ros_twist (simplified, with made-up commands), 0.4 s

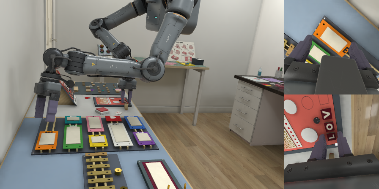R 179 -53 847, 0 0 -100, -100 0 0, 29. L 567 390 927, 13 30 -95, 45 -87 -21, 94. Base. Camera 475 1273 1276, -27 -92 -27, -96 25 10

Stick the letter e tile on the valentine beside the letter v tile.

right_twist: {linear: {x: 0.059, y: -0.040, z: 0.069}, angular: {x: 0.00, y: 0.00, z: -0.05}}
right_gripper: {position: 0.029}
left_twist: {linear: {x: 0.000, y: 0.000, z: 0.000}, angular: {x: 0.00, y: 0.00, z: 0.00}}
left_gripper: {position: 0.094}
cmd_vel: {linear: {x: 0.000, y: 0.000}, angular: {z: 0.000}}
